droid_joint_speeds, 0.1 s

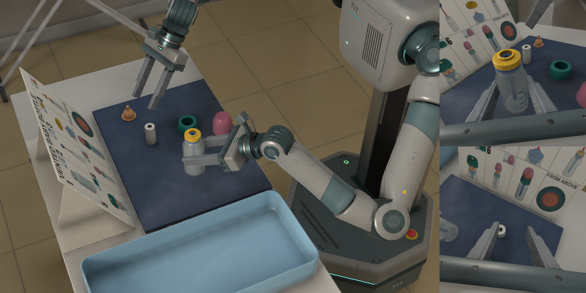R joints 79 33 -61 102 -122 90 45, 748 -143 145, 55 15 -82, 26 -97 0, 58. L joints 46 31 -39 113 -127 60 6, 698 41 79, 57 -67 -47, -76 -65 0, 56. Torso joints 647. Base. Camera 1199 1147 1391, -32 -61 -73, -88 47 -1

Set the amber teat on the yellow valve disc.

[-0.19, 0.25, 0.03, -0.11, -0.06, -0.24, -0.17, 0.55, 0.00, 0.00, 0.00, 0.00, 0.00, 0.00, 0.00, 0.63, 0.000, 0.000, 0.000, 0.00]
